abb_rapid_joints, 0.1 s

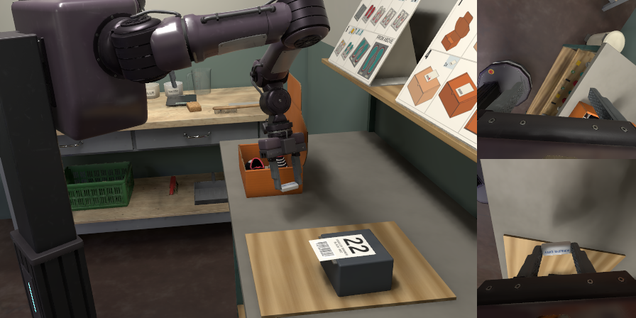R joints 101 34 -126 103 -77 0 -97, 427 -246 956, -8 -29 -95, 96 -28 0, 49. L joints 143 77 -135 127 -82 5 -143, 406 330 1115, 19 0 -98, 97 -17 19, 110. Torso joints 833. Base. Camera -344 -997 1449, 59 72 -37, 76 -64 -5
T_ROB_R: MoveAbsJ [101.2,34.0,-125.8,103.2,-76.5,0.1,-97.5], vmax, fine, tool0;
T_ROB_R: g_MoveTo 48.8;
T_ROB_L: MoveAbsJ [143.2,77.3,-134.8,127.1,-82.1,4.6,-143.1], vmax, fine, tool0;
T_ROB_L: g_MoveTo 110.0;
Set_torso [833.2];
Set_base [0.0,0.0,0.0];

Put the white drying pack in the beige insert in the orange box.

T_ROB_R: MoveAbsJ [104.2,22.2,-126.8,97.6,-75.0,10.8,-85.3], vmax, fine, tool0;
T_ROB_R: g_MoveTo 38.8;
T_ROB_L: MoveAbsJ [143.3,77.3,-134.8,127.1,-82.2,4.7,-143.1], vmax, fine, tool0;
